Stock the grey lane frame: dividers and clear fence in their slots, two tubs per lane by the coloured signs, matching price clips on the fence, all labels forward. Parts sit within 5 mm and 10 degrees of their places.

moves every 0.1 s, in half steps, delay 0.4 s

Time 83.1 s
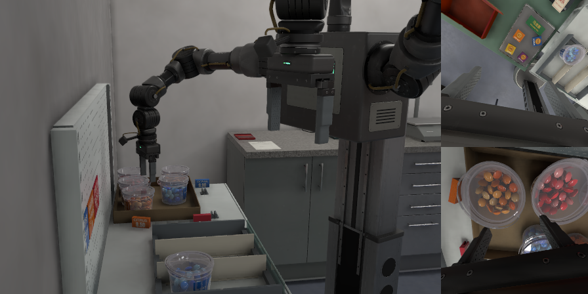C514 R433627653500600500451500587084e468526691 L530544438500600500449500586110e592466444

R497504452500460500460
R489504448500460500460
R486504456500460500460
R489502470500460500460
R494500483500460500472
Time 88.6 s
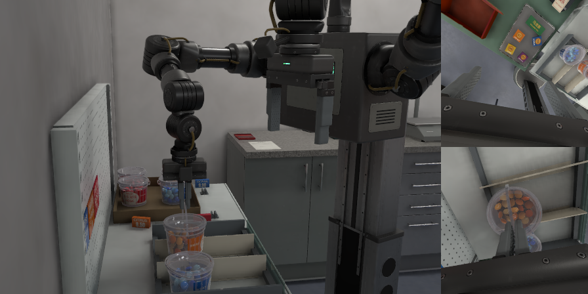C514 R476616542500600501598500517004e456517591 L530544438500600500449500586110e592466444

R500510500
R501506502
hold
hold
R501500502500502500510
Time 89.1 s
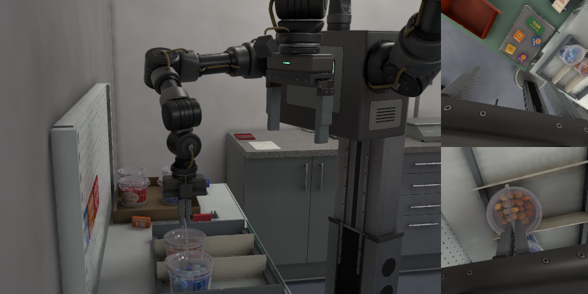C514 R476626542500600501598500518004e456526590 L530544437500600500449500586110e592466443

hold
hold
R500500500
R489500498
R469498497500498500500
R451496495
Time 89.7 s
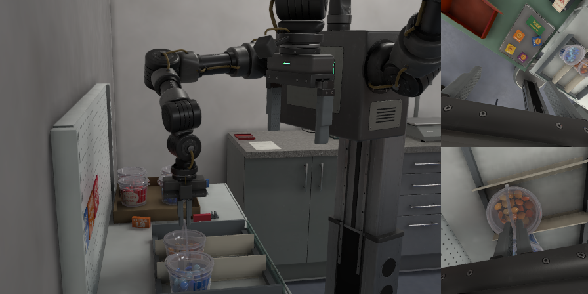C514 R476627542500600500599500517014e456527591 L530544437500600500449500586110e592466443

R442498492
R445506490
R455518493
R468528495
R477532496
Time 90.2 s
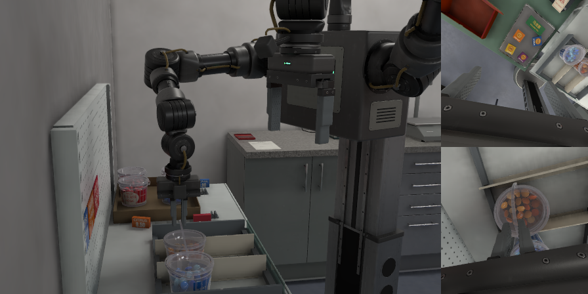C514 R470626541500600500598500518014e456526592 L530544437500600500449500586110e592466443

R483530495
R489526500
R496516500
hold
hold
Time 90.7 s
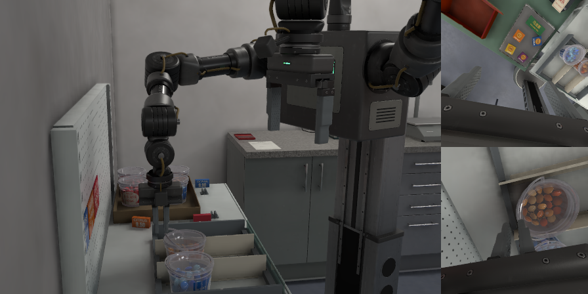C514 R460631539500600500598500518014e457530591 L530544437500600500449500586110e592466443

hold
R500500500
R498498501
R498484507500504500500
R497470516500510500500
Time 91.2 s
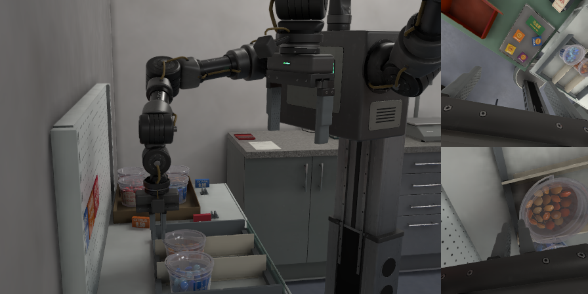C514 R458635539500600500598500518014e457533590 L530544438500600500449500586110e592466443

R491466544500520500500e477470543
R483472575500530500500
R479480598500536500500
R476486609500540500540
R475490612500540500540
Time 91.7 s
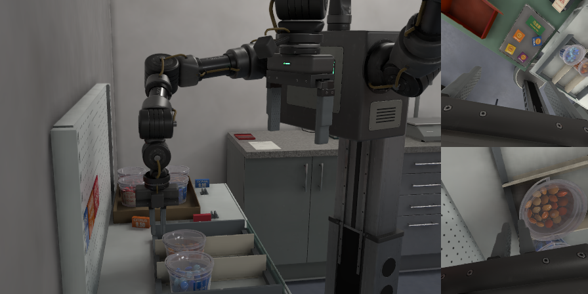C514 R458631541500600500599500513014e456531592 L530544437500600500449500586110e592466443

R475492612499538498540e483490609
R477494611501536497540
R477496611502536499540
R476496613500538500540
R476498613500538500540
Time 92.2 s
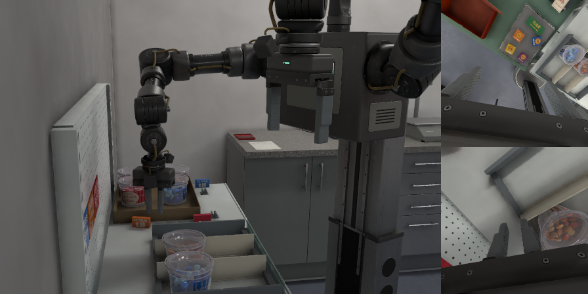C514 R452627567500600500598500480030e448527616 L530544438500600500449500586110e592466444

R476500613500536500530e517496603
R477500611502534499500e521492597
R476500613500536500500e529494600 Le501500502
R477500611500536500500e534498598
R475498612500536500500
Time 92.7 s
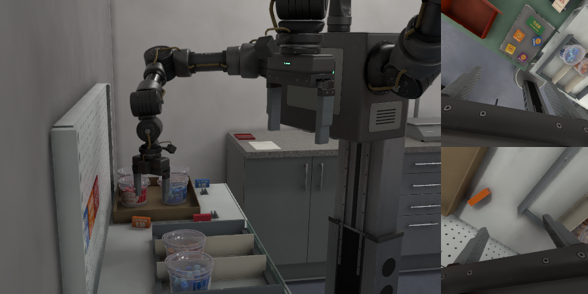C514 R446626596500600500586500449102e448526646 L530544438500600500449500586110e592466444

R478504613502536499500
R476502613500536500500
R475502612500536500500
R475502612500536500500
R475502612503536501500e539496554
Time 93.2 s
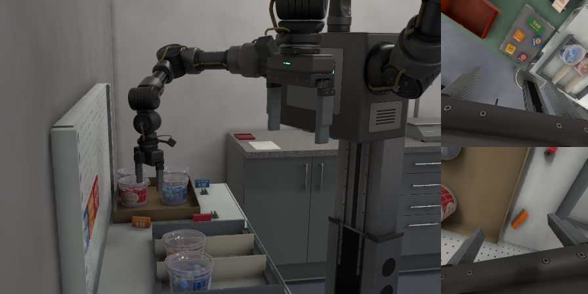C514 R439626625500600500565499424110e456524671 L530544438500600500449500586110e592466444

R478504606501536502500
R477504600501534502500
R482506583500530500500
R484506566500524500500
R490508542500516500500
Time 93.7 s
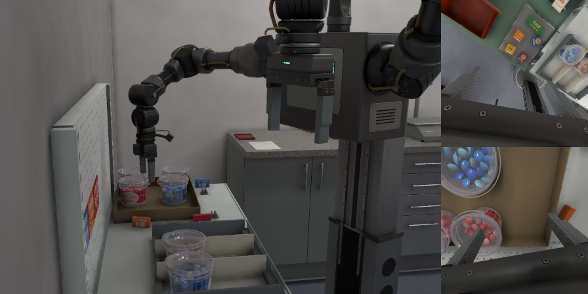C514 R433627654500600500537500407110e468525690 L530544438500600500449500586110e592466444

R495508525502510499500
R500506511
hold
R500500500
hold
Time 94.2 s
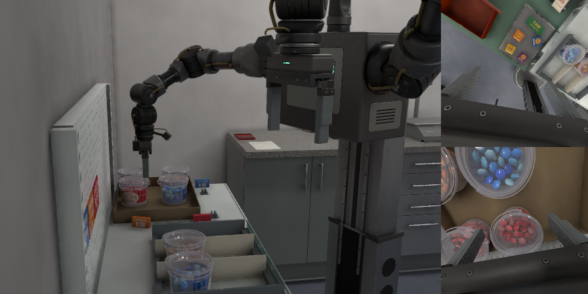C514 R429629672500600499516499401110e474526697 L530544438500600500449500586110e592466444

R500504500
R500526500500502500500
R499548498
R499558498
R499554498
R499538496
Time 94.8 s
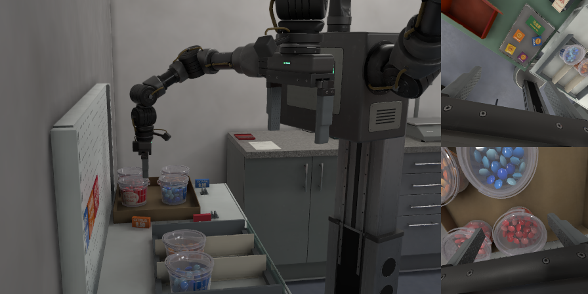C514 R429629673500600500515500401110e473526696 L530544438500600500449500586110e592466444

R497522492499500503500e489504487
R497504492e493498494
R497492492
R498480494
R498470494
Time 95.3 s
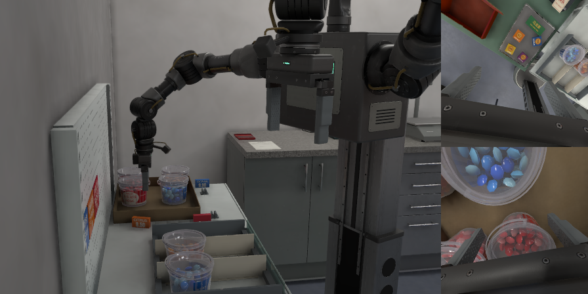C514 R428642672501600500514500401110e470531692 L530544438500600500449500586110e592466444

R497464492
R498462490
R494462485500506500500
R490462478500512500500
R487464471500516500500
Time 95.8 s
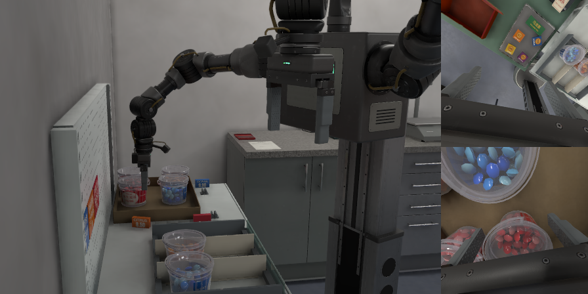C514 R428639671500600500514500401110e470529692 L530544438500600500449500586110e592466444

R484466463500518500500
R483470459500518500500
R484474461500518500460
R490486480499518498460
R493496505499518498460
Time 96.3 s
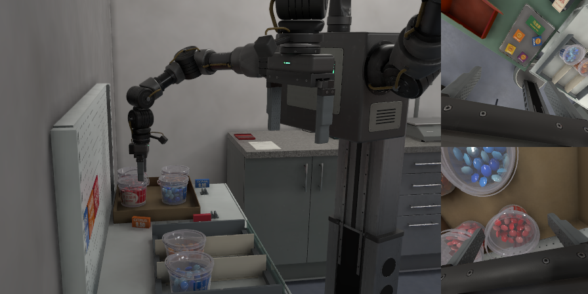C514 R426630666499600500506500400110e470526693 L530544438500600500449500586110e592466444

R490504531500516500460
R482504545500514500460
R476506550500512500460
R472504540500508500460e493498492
R479504525500504500466
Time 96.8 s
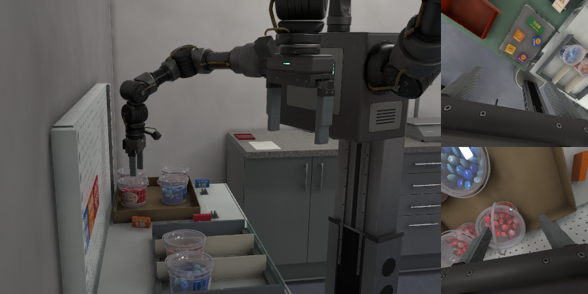C514 R422624660500600500490500401077e467525689 L530544437500600500449500586110e592466444

R486500507
hold
hold
hold
R500482500501496502500
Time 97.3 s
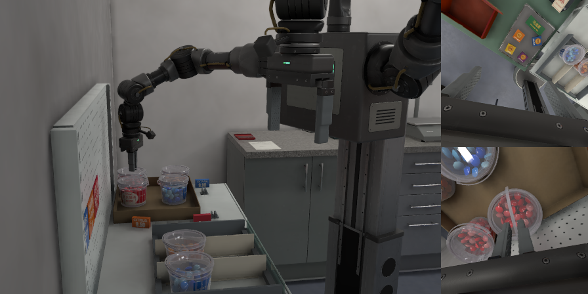C514 R417626670500600499481499402005e467525688 L530544438500600500449500586110e592466444

R502462499501490502500
R505440490500478500500
R512428481500470500500
R518428468500464500500
R525438459500462500500
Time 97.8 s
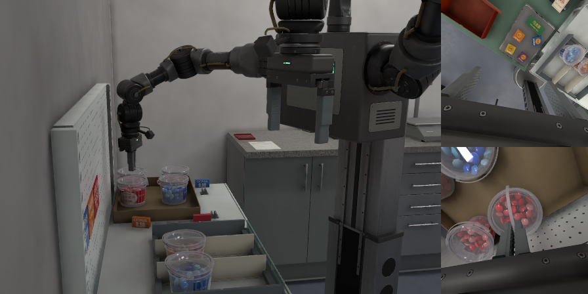C514 R416625670500600500482500402004e467525688 L530544438500600500449500586110e592466444

R528448449500462500500
R530456442500462500500
R534466436500462500500e495484491
R538470430500460500500e491484488
R543474426500460500500e487478481
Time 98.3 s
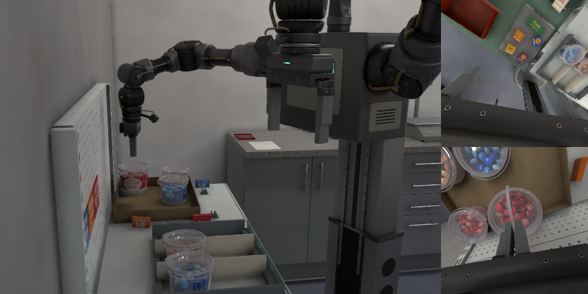C514 R420609664500600500508500400004e469519692 L530544438500600500449500586110e592466444

R544480424500462500500e485472478
R547484419498462501500e480476469
R549486418499462498500e476486464
R548488412499462498500e469480452
R550496411499460498500
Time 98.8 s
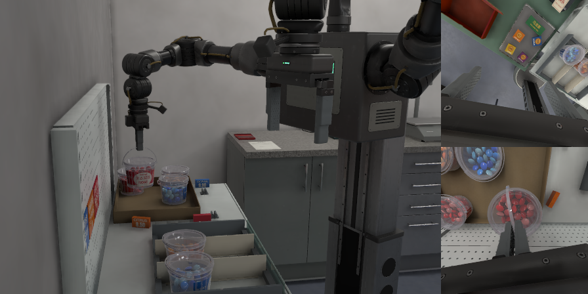C514 R429600648500600501542501409004e468515690 L530544438500600500449500586110e592466444

R551496407498460501500
R553498408500462500500
R552500410500462500500
R551504413499462498500e468490418
R549506414499462498500e470490413
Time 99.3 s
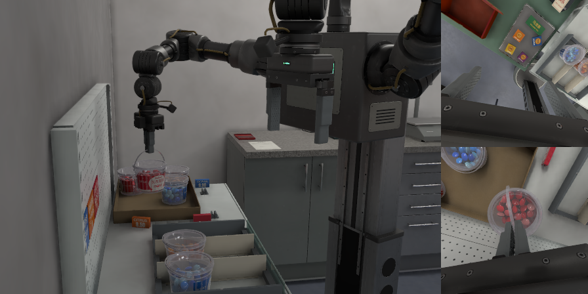C514 R441598626500600500571500429004e461510679 L530544438500600500449500586110e592466444

R548508416500460500500e473494410
R545512419498460501500e479500410
R544516424500462500500
R541520427500462500500
R539526432500462500500
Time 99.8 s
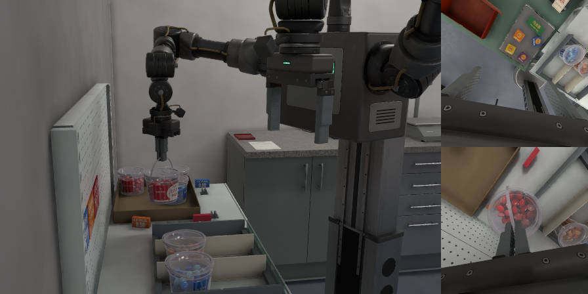C514 R454599603500600500591500458004e452508659 L530544438500600500449500586110e592466444

R532536443499462498500
R528544454499464498500
R519552470500468500500
R511556483501476502500
R504558494500486500500
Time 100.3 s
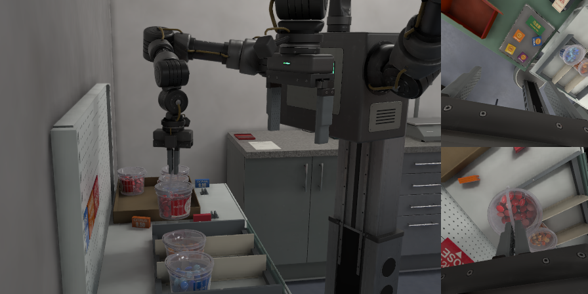C514 R465604583500600500600500492004e448510635 L530544437500600500449500586110e592466444

R502554499
R501546502
R501534502
R500520500
R500510500
